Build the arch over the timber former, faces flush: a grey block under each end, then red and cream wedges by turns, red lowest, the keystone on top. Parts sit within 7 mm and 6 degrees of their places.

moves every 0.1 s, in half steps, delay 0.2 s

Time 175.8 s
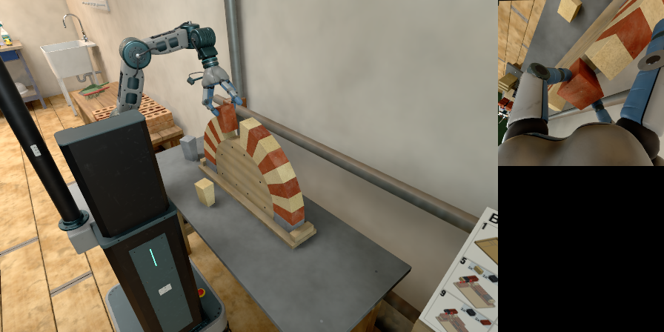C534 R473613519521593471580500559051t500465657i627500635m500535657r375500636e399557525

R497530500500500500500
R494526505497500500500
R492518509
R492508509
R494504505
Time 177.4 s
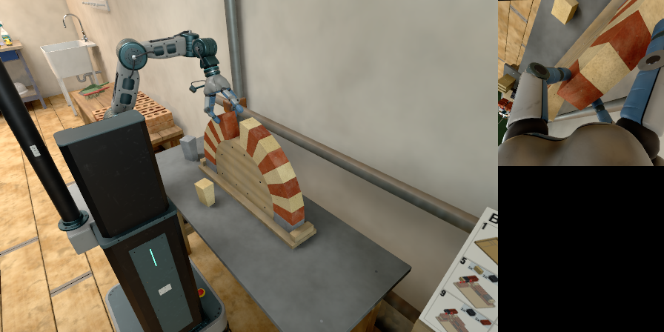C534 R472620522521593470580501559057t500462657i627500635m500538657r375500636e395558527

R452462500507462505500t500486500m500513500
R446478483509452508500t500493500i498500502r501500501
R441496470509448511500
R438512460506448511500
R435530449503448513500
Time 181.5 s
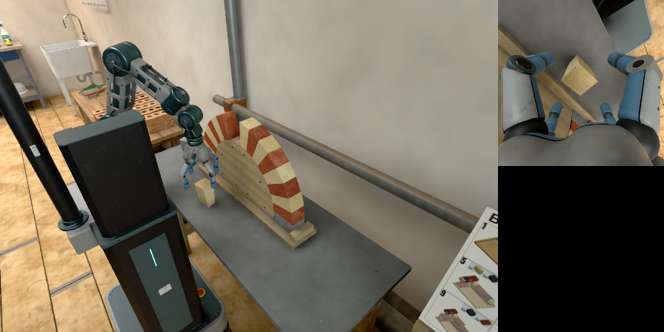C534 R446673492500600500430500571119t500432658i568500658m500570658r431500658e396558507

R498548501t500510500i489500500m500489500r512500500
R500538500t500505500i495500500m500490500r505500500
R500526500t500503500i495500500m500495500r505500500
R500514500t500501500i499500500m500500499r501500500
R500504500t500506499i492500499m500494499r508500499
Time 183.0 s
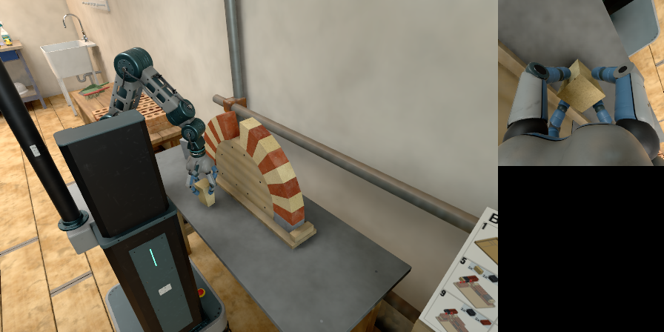C534 R446684492500600500430500572055t500464658i536500657m500538658r465500657e404562504

Rt500530485i460500476m500456474r541500476
R500494500i462500477m500457475r539500477
R500484500t500528486
R506458501498508501500
R514424499498520501500
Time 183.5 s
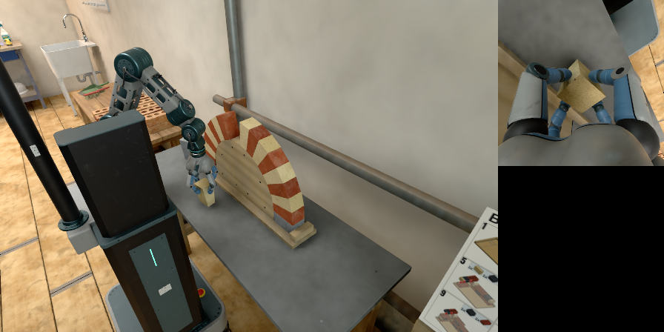C534 R446684492500600500430500572051t500465656i531500655m500535657r468500656e404562504

R524394502497532502500
R530380502495542507500
R535374506496546508500
R538374506499546511500
R536374504500546513500
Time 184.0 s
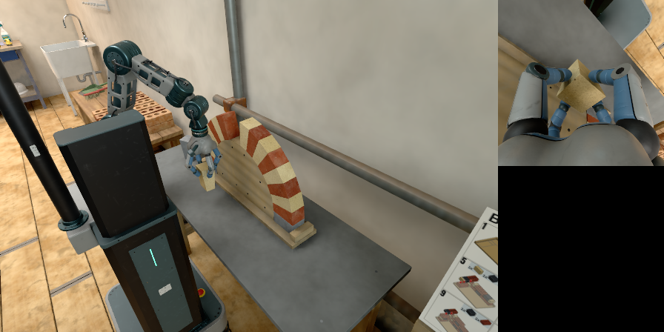C534 R452658493496600497454500589051t500465656i531500655m500535657r468500656e394556509

R539374505501544514500
R535388506503540510500
R528414503503532508500
R522434503502524506500
R521442501501522504500
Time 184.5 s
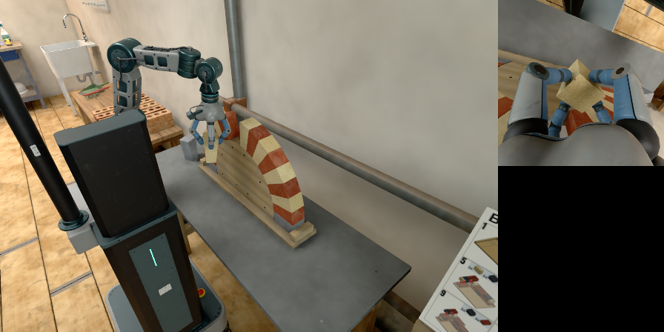C534 R460630494487599501487497599051t500465656i531500655m500535657r468500656e398555509

R524438502500528503500
R530426499496538498500
R536426500492544496500
R536440500487544493500
R531460504487540490500
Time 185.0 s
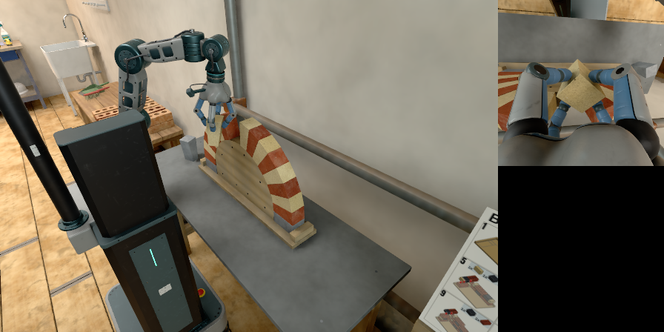C534 R467611495487599503519500598051t500465656i531500655m500535657r468500656e406556507

R525472509487540487500
R522482516487540487500
R522488521488540484500
R519492528491540482500
R516496536492542481500
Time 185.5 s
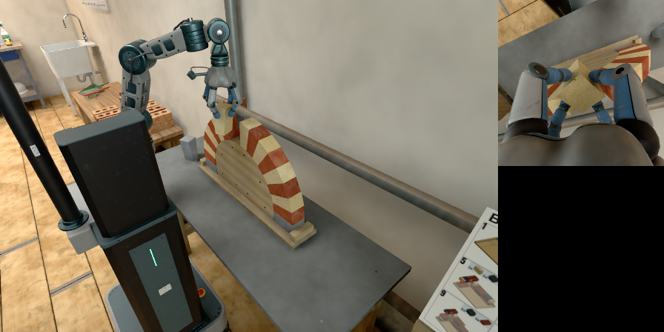C534 R474605497495600494550508586051t500465656i531500655m500535657r468500656e408557506

R515500539494540482500
R521506540495536481500
R523508533496528485500
R519506521498516491500
R512502509499506496500
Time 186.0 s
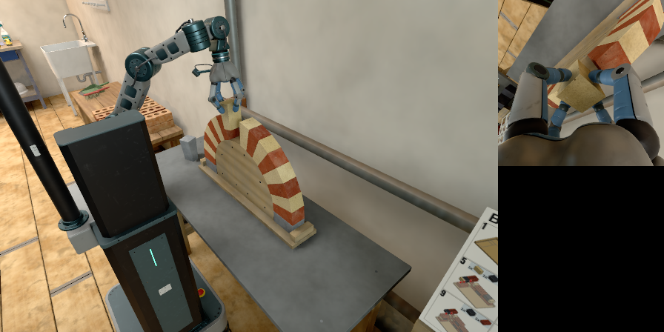C534 R480605507510599486579501562051t500465656i531500655m500535657r468500656e411565510

R506500501
hold
hold
Rt500526490i479500490m500457475r522500490
Ri515500502m500457474r484500503
Ri518500504r482500504
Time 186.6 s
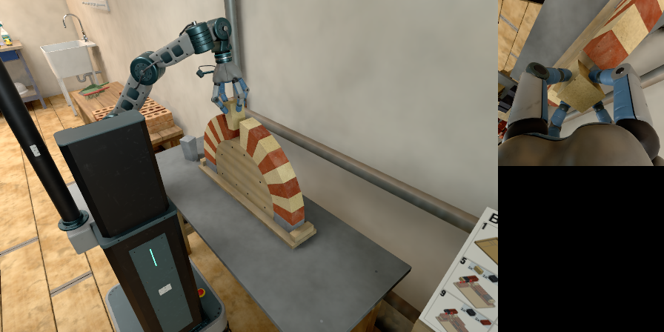C534 R482606508511598485580500560051t500465656i531500655m500535657r468500656e413567510

Ri518500503r482500503
Ri519500502r481500502
Ri519500501r481500501
Ri519500500m500458475r481500500
Ri519500499r481500499
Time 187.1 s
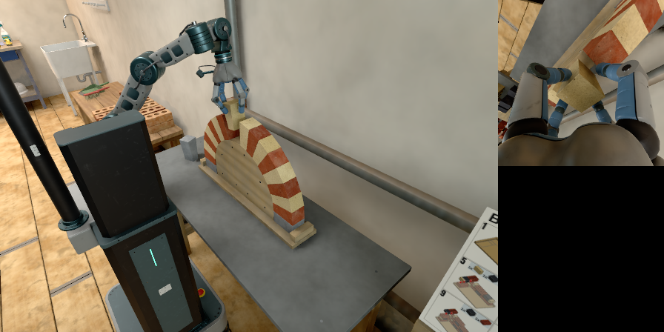C534 R482606508511598485580500560051t500465657i553500659m500535657r446500660e413567510

Ri519500497r481500497
Ri519500496r481500496
Ri519500495r481500495
hold
hold
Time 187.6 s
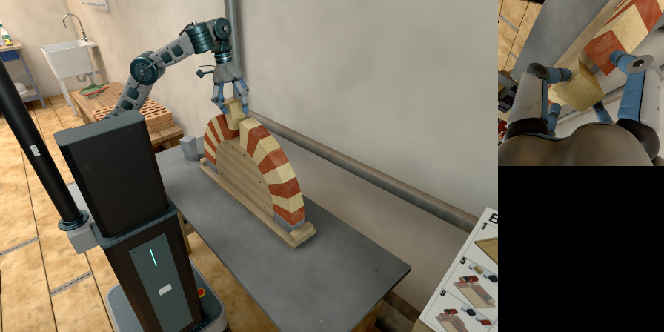C534 R482606508511598485580500560051t500465657i578500657m500535657r421500658e413567510

Ri499500502r498500501
Ri510500497r487500495
Ri516500493r482500491
Ri518500492r482500491
Ri513500493r486500492
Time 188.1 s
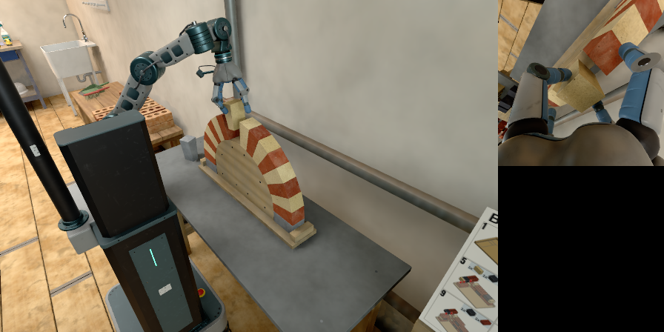C534 R482606508511598485580500560051t500465657i594500654m500535657r403500653e413567510

Ri509500495r491500495
Ri507500496r492500495
Ri506500497r494500496
hold
hold
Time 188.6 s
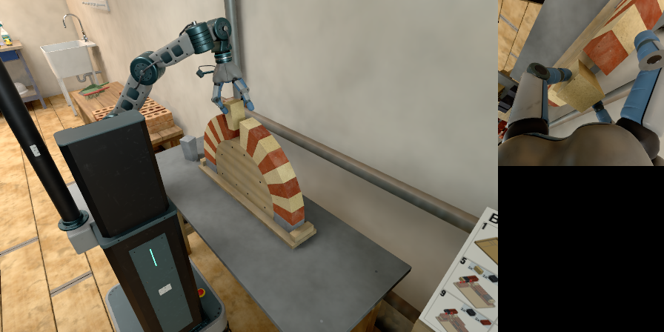C534 R482606508511598485580500560051t500465657i611500645m500535657r384500643e413567510

R499514498
R500534497
R500546500
R497548502
R493538508
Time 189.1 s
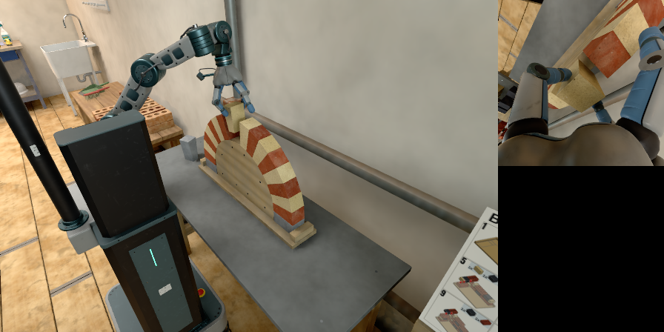C534 R482610508511598485580500560051t500465657i614500644m500535657r382500642e413570509

R490522510
R493508511
R493502508
hold
hold
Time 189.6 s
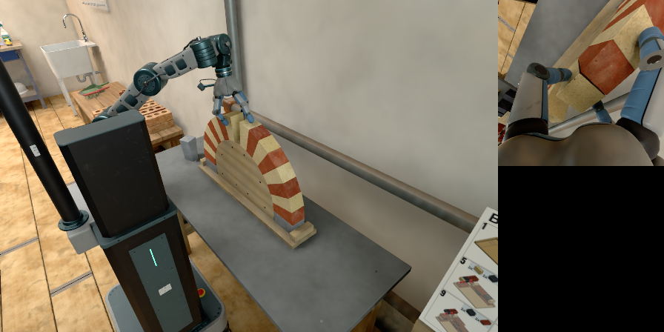C534 R481619510511598485580500560051t500465657i615500644m500535657r382500642e413576509

R497502502t500522491i505500497m500462479r495500497
Rt500512497i504500498m500470488r496500498
Rt500492505i507500496m500499504r498500499
Rt500463506i506500497m500535506r499500500
Rt500448501i502500500m500547503r499500499
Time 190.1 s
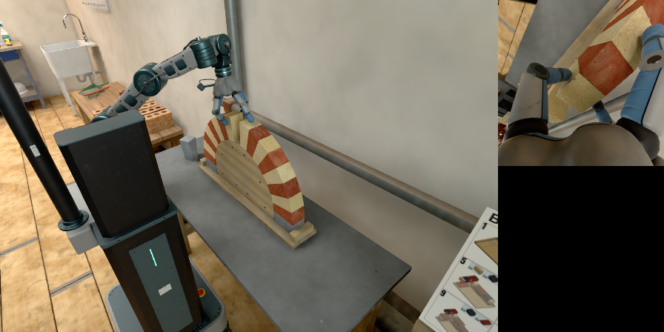C534 R481619510512598485580500559053t500463658i619500641m500535658r378500640e413576509

Ri502500499m500548498r498500499
Rt500477495i501500499m500529495r498500498
Rt500489496m500519495
Rt500494498m500510497
R498498501t500503499m500497498
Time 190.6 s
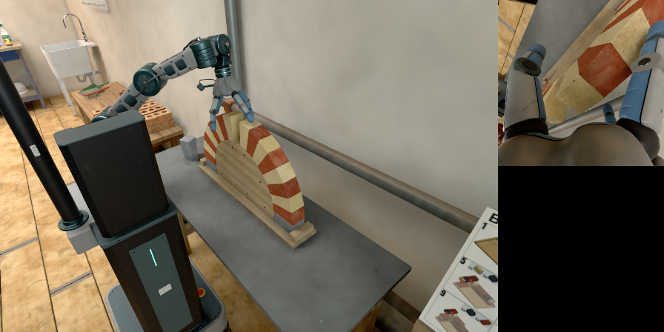C534 R481619510511598485580500560159t500410658i623500639m500588659r376500638e413577509

R495490507t500512500m500489500
R490480516501496502500m500489500
R473468534504488502500t500511500m500489500
R458462550505478503500t500511500m500490500
R447474565509462505500t500511500m500490500
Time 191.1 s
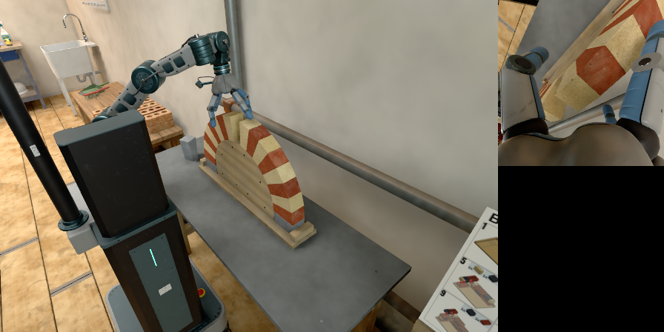C534 R479616513511598486579500561144t500419658i624500638m500581658r376500638e412575510

R443492570513448507500t500511500m500490500
R440514570516442510500t500511500m500490500
R436528568516440510500t500511500m500490500
R433540567516442510500t500511500m500489500
R431548567513442510500t500504500m500489500
